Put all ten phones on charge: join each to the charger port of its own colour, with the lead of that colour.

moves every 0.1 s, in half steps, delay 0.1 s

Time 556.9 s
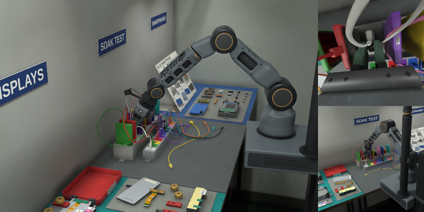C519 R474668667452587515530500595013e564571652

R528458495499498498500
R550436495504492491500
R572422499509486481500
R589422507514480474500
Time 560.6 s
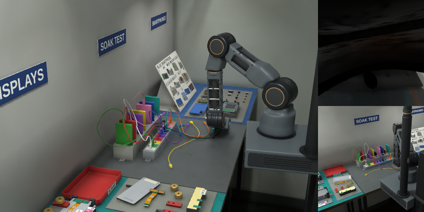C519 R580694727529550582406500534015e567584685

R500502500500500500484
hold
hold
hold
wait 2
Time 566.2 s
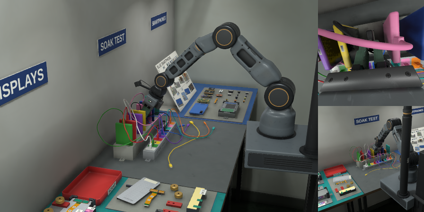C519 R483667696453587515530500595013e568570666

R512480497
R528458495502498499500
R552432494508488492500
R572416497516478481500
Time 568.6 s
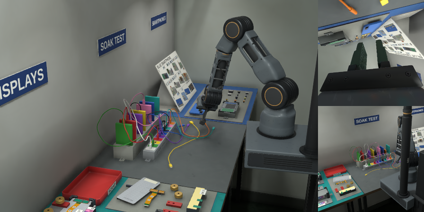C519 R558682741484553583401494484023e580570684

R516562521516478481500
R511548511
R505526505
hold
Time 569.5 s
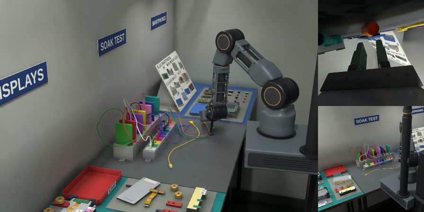C519 R560691743482550584402500479023e576581693

R498514499
R500514500500500500500
R500510500
hold
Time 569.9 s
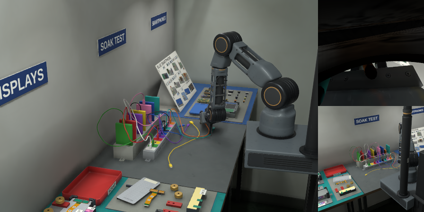C519 R559694743482550585402500479015e575584694

R500502500
R500502500500500500484
hold
hold
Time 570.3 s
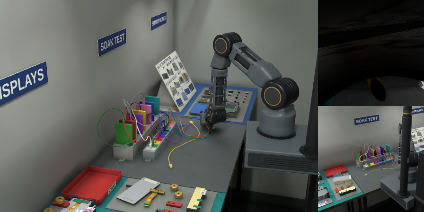C519 R559694743482550585402500479012e575585694

hold
hold
hold
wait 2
R498476501495504503500
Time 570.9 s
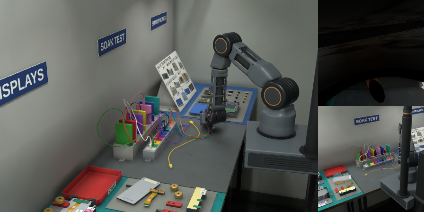C519 R559694743482550585402500479005e575585694

R494448500492510508500
R485422500484522519500
R477406498474532528500
R465400495471538532500
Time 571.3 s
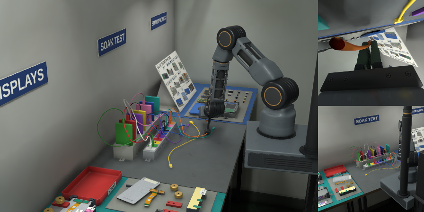C519 R557681743487556582401489492005e582569684

R459406492471538532500
R454418492471536532500
R454428492473534530500
R456434491474532528500
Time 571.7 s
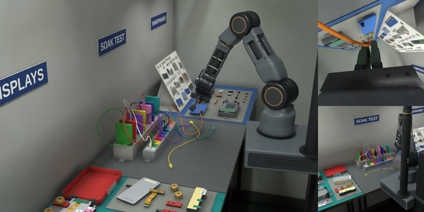C519 R548661741493570571408467523005e590557672

R454440490474532528500
R449442487473534530500
R444442484471538532500
R437442482468540535500
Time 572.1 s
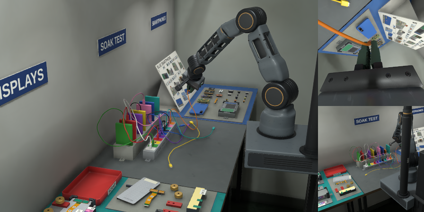C519 R537647739493581558426456552005e593554668

R430444479467540538500
R426452478465542538500
R424460479465544538500
R422470479465544538500
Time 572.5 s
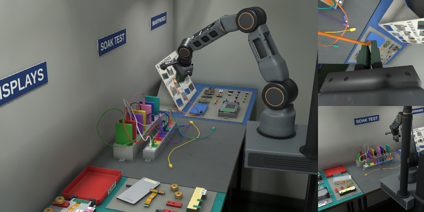C519 R521636734484591539461458582005e591556668

R424484479465544540500
R424502479465544540500
R424522479465544540500
R430552479467544538500
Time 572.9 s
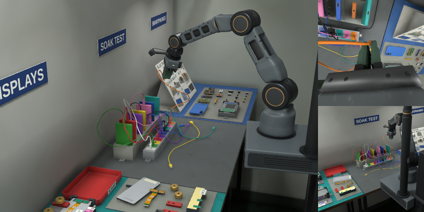C519 R505633730468592523501476597005e585560672

R440580483470540535500
R458602489480528524500
R476608494489514513500
R491588496495506505500
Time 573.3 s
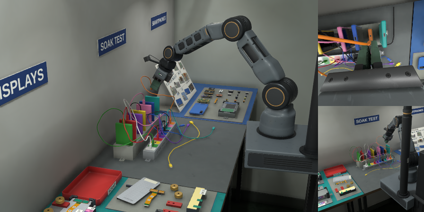C519 R493651726454587515528499596005e577568677

R499560498
R502530499
hold
hold
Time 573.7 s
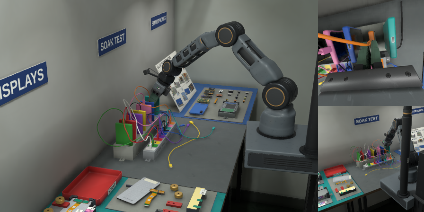C519 R492662726453587515530500595005e574571678

hold
hold
hold
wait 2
R502508499
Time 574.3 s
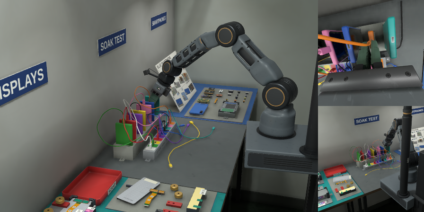C519 R492662726453587515530500595005e574571678

R502514501
R501514502
R500510500
R499514498
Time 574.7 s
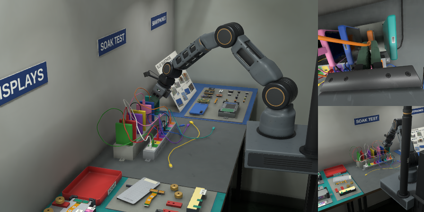C519 R493665726453587515530500595005e573572679

R499520498499500498500
R500524500
R502526499499500496500
hold
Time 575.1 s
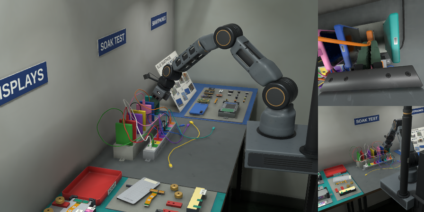C519 R492668726453587515530500595005e572574680

R501516498
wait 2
R502508499498500499500
R502502499500500500510
R502500499500500500508
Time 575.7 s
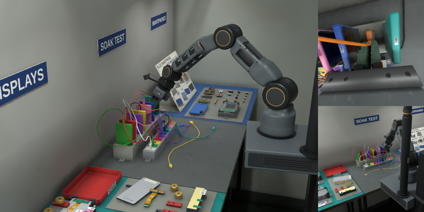C519 R492668726452587515530500595005e572573680

hold
hold
R500496500
R510482497
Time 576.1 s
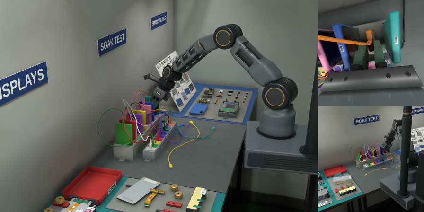C519 R493668726453587515530500595014e572573679

R521464492
R528450490
R530444490
R521448492
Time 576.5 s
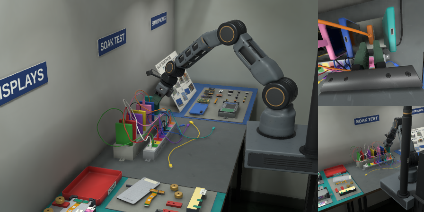C519 R497659724452587515530500595013e579566676

R508460498
R500478500
hold
hold
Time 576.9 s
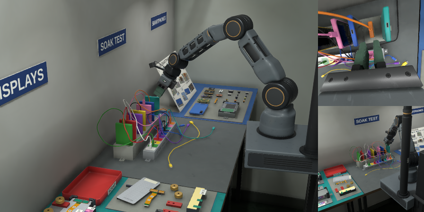C519 R499652724453587515530500595013e581563674

hold
B504500495
B514500482
R499502502 B526499466
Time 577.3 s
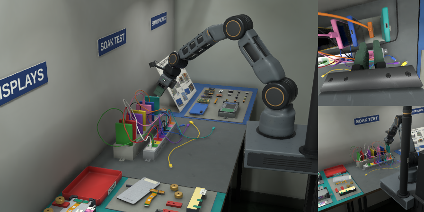C519 R499652727453587516532500595013e579563676

B530499459
B524499468
hold
R503496495
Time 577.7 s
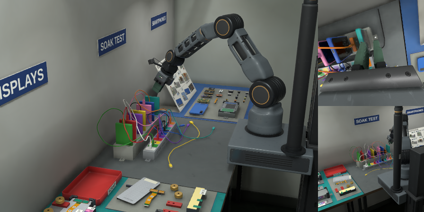C519 R497652742455587520540500591013e573563684

hold
hold
hold
hold
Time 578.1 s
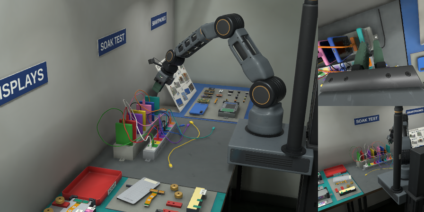C519 R497652741454587520540500592013e574563683

R502496499
R502476499501498498500
R508450500504494493500
R524430496509482479500
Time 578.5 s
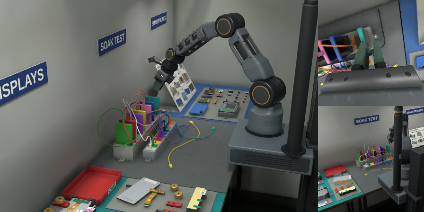C519 R498645741457588520536496593013e575561681

R544426492515470463500
R562446492521464453500
R574472489522462451513
R581500487521460449500
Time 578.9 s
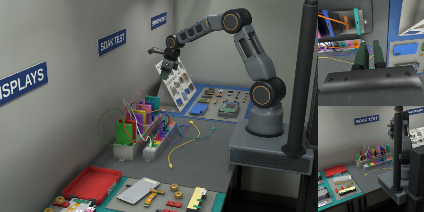C519 R510635739479594525509476597013e581556675

R585520486521460449500
R587538483521460449500
R586548481521460449500
R586556481520462451500
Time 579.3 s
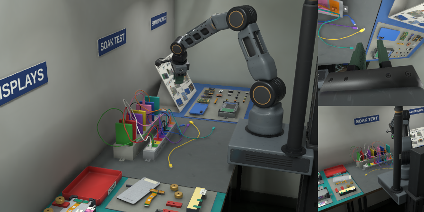C519 R528642736505592539469464588026e584553671

R586564481520462451500
R584570480520462451500
R577572479521464453500
R573576480521464455500
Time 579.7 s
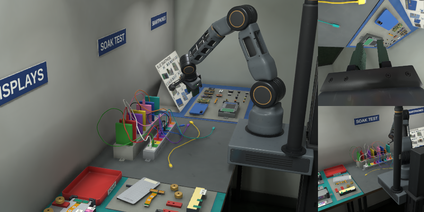C519 R549659731523577559431471566026e582554670

R571578481519464456500
R568582482519464456500
R561584482520464457500
R552586484520466457500
